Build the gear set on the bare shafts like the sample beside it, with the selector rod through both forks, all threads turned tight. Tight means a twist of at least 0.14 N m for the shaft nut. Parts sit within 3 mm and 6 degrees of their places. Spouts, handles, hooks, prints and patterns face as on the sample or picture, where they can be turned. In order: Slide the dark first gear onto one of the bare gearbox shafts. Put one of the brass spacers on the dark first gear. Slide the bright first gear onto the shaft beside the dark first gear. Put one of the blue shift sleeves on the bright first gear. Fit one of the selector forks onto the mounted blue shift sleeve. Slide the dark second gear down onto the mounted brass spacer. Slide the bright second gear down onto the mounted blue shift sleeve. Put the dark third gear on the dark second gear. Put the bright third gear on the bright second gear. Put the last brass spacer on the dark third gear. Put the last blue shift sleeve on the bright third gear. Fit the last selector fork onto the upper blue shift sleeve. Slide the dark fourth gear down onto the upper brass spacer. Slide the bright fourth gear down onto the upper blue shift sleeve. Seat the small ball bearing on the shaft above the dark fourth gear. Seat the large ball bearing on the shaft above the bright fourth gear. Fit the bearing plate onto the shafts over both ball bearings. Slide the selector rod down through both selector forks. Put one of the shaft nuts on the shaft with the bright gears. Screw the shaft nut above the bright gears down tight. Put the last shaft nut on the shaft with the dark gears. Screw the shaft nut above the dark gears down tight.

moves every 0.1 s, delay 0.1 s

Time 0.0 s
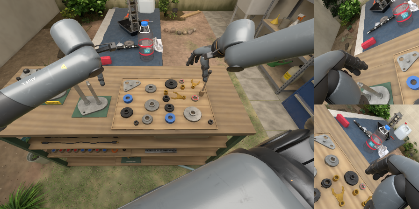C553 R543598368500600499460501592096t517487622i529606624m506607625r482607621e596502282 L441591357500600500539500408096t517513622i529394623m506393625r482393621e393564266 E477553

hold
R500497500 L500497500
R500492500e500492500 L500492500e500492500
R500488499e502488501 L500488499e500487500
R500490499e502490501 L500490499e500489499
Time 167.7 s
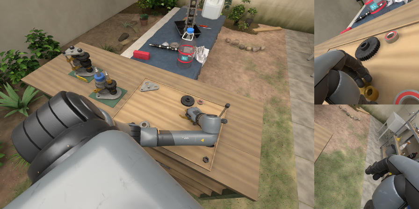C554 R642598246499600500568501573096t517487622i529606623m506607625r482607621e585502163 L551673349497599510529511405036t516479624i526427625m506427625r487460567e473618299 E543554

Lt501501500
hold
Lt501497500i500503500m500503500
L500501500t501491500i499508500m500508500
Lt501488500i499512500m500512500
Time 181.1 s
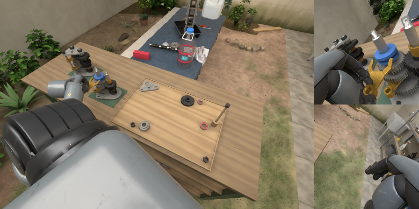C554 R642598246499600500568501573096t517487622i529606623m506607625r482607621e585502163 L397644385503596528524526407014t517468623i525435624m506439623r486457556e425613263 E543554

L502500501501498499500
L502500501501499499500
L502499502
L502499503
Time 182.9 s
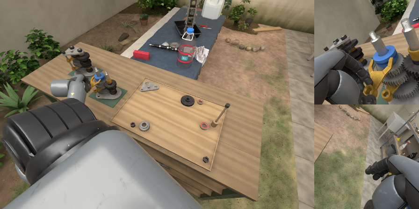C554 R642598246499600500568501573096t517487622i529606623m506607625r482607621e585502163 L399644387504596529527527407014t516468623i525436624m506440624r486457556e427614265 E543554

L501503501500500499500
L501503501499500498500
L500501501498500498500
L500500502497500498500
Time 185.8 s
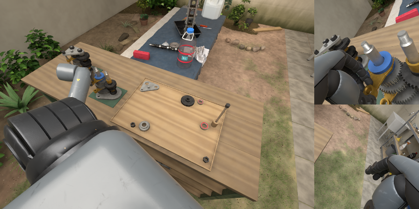C554 R642598246499600499568501573096t517487622i529606623m506607625r482607621e585502163 L402641394500599512526511404014t516468623i525436624m506440624r486457556e422612278 E543554

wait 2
Li499512496m500506497
L500499500500500500500t501490497i500506498m500503499
L500498500t500501500i500499500m500500501
Lm500499500
L500498500t500501500i500499500m500499500
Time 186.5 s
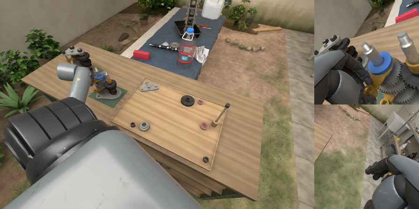C554 R642598246499600500568501573096t517487622i529606623m506607625r482607621e585502163 L402641395500599511525511404015t516469623i525435624m506439624r486457556e422612278 E543554

L500498500t500501500i500498500m500498499
L500497499t500503500i500497500m500497500
L498488496t500507500i500495500m500493500r500501504
L496480492t501506500m500493501r500502506
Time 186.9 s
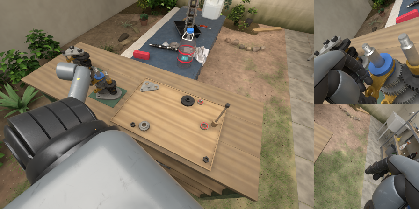C554 R642598246499600500568501573096t517487622i529606623m506607625r482607621e585502163 L402640395500599512525511404020t516472623i525433624m506437624r486457556e422611278 E543554

L494478488i500499500r500502507
L492481486t500501500r500501505
L495490490i500500501r500500504
L498497497r500500503
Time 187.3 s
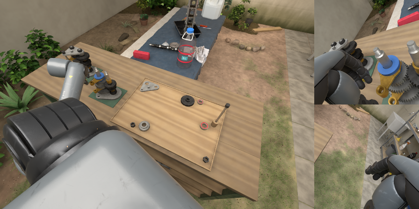C554 R642598246499600500568501573096t517487622i529606623m506607625r482607621e585502163 L400631390499599512525512404031t517477623i526430624m506430625r487460564e419610275 E543554

hold
hold
hold
hold
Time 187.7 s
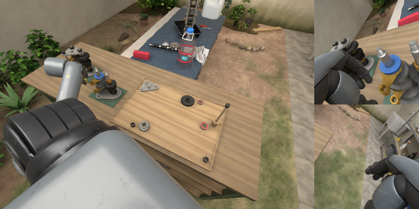C554 R642598245499600499568501573096t517487622i529606623m506607625r482607621e585502163 L399631389500599512525511404031t516477623i526429625m506430625r487460566e419610274 E543554

Lt500501500i500498500
Lt500508502i501490502m500509495
Lt500521502i502478502m500521478
Lt501530499i503471499m500525460
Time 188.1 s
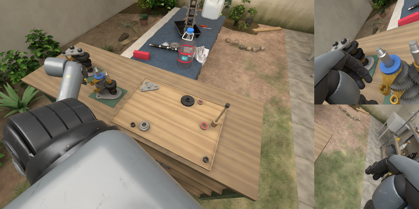C554 R642598246499600500568501573096t517487622i529606623m506607625r482607621e585502163 L399631389500599512525511404036t516482625i526423626m506435622r487460566e419610275 E543554

Lt500527497i502476497m500517461
Lm500506476
Lt500507498m500500488
Lm500500495
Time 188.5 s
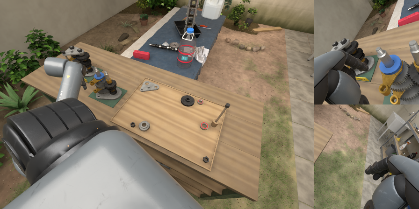C554 R642598246499600500568501573096t517487622i529606623m506607625r482607621e585502163 L399631389500599512525511404068t516511622i529397624m506457579r487460567e419610275 E543554

Lm500499497
L502494500t500496502i499505501
L506483500500501499500t500490502i499511501
L515473500499505497500t500488501i499510500
